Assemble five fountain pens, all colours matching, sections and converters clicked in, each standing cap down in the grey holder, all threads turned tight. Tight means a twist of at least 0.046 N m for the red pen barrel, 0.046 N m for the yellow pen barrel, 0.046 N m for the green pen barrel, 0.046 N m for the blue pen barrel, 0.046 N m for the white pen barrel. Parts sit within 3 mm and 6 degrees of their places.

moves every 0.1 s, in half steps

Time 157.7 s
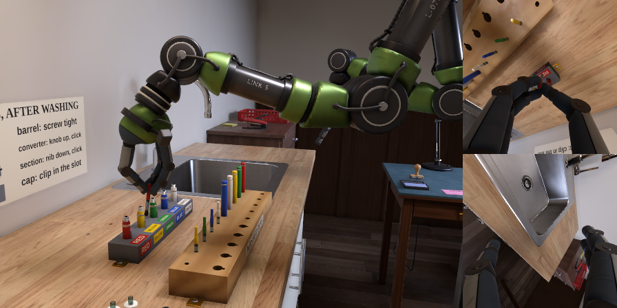C512 R567542588444570545446428544126t500425646i512574647m488574647e655517522 L462553431498599516414507449000t500507644i512493647m488497645e564513432

L466496543
L479500527504498500500
L490502513
hold
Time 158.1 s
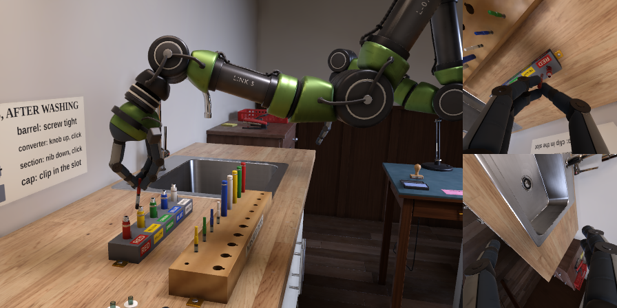C512 R567542588444570545446428544126t500425646i512574647m488574647e655517522 L457553437498598519416508447000t500507644i512493647m488497645e559511433

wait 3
Li500509496
hold
hold
L494500501
L487500502498500499500
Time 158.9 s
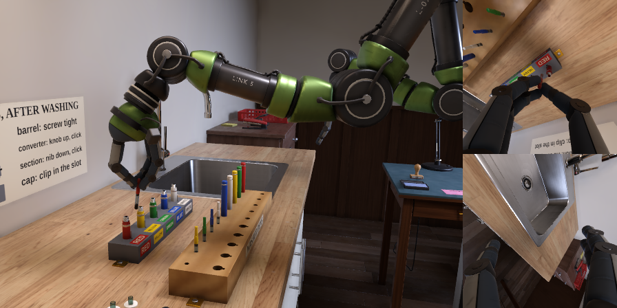C512 R567542588444570545446428544126t500425646i512574647m488574647e655517522 L457553437497598519416508447000t500507644i512493647m488497645e559511433

L477504502497500498500
L473510502495500497500
L476512501
L486514500
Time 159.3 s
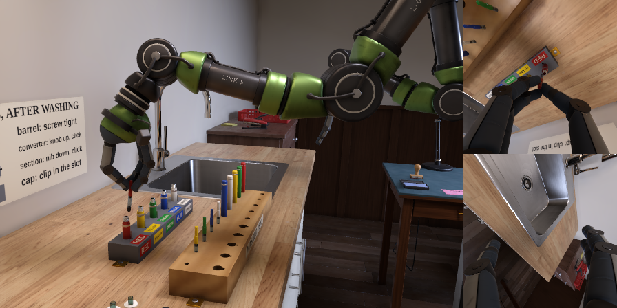C512 R567542588444570545446428544126t500425646i512574647m488574647e655517522 L453555437499599517416508447000t500507644i512493647m488497645e554508434

L493512500
L500510500
L503506499
L504506498
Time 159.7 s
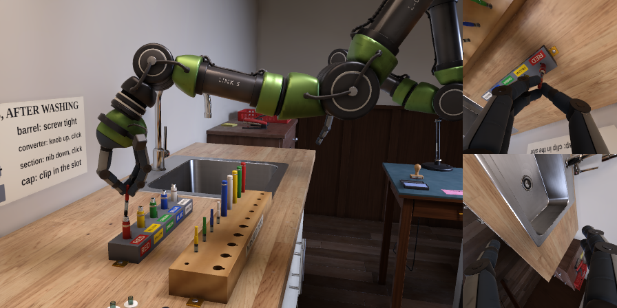C512 R567542588444570545446428544126t500425646i512574647m488574647e655517522 L452557437499599517416508447000t500507644i512493647m488497645e553508434

L504504498
L504504498497500498500
L500502504488500493500t500496499
L494502513478498486500
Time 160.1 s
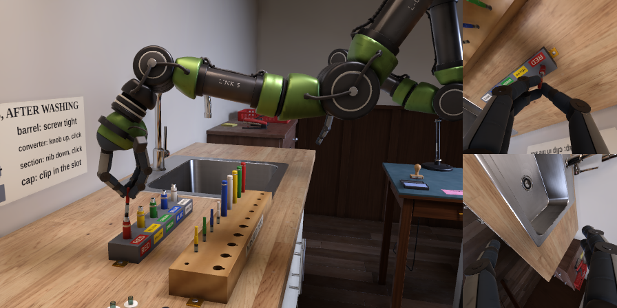C512 R567542588444570545446428544126t500425646i512574647m488574647e655517522 L452558437500599515416508447000t500507644i512493647m488497645e553507434

L488502519471498482500
L489502521469498481500
L492500516478498486500
hold
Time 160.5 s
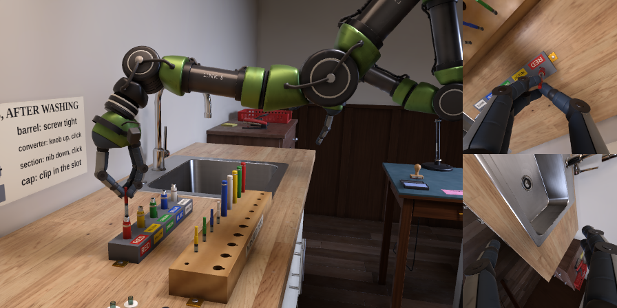C512 R567542588444570545446428544126t500425646i512574647m488574647e655517522 L450558440510599500417508445000t500507645i512493647m488497645e545502439

L501498503495500497500
hold
hold
hold
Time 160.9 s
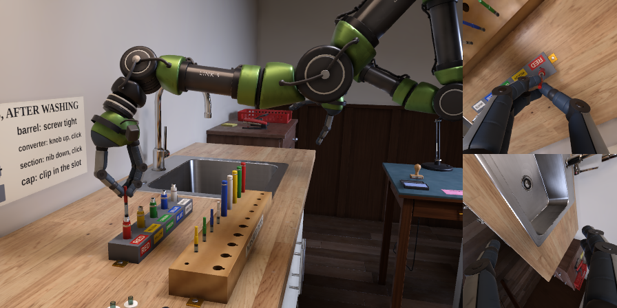C512 R567542588444570545446428544126t500425646i512574647m488574647e655517522 L450558440512599497417508444000t500507645i512493647m488497645e544501440

hold
L503500499t500498499i500505498m500501500
L503502499t500501500i500501500m500501500
Lt500502500i500498500m500498500
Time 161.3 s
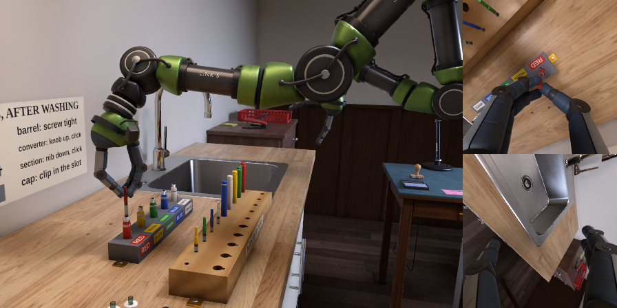C512 R567542588444570545446428544126t500425646i512574647m488574647e655517522 L450559440512599497417508444000t500508645i512493647m488497645e544501440

L503498499t500503500i500497500m500497500
Lt500504500i500496500m500495500
L503494499t500508500i500491499m500491500
L503484499501500503500t500513500i500486499m500484501
